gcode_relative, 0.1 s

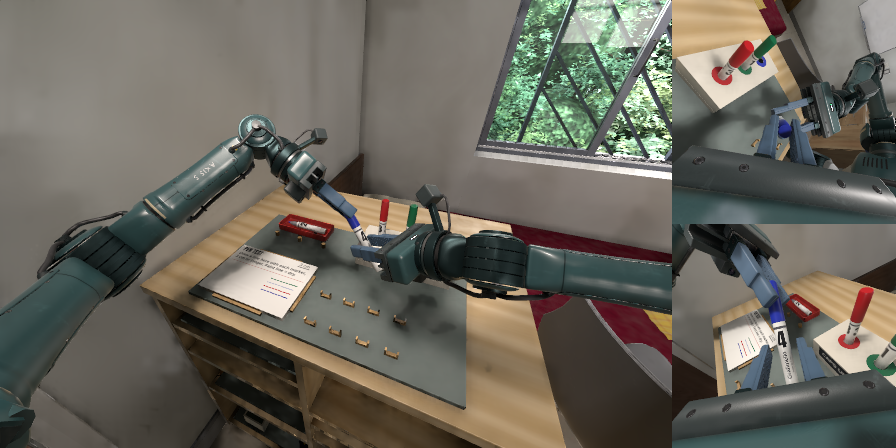R 485 46 135, 51 76 -41, 84 -55 1, 35. L 514 87 185, -13 -82 -55, -75 -28 60, 16. Base. Camera 116 19 425, 81 18 -55, 22 -98 0

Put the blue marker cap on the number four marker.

T1 G91 G1 X-3.8 Y-6.1 Z3.0
T2 G91 G1 X2.3 Y3.6 Z5.1 A0.0 B0.0 C0.0 S0.3
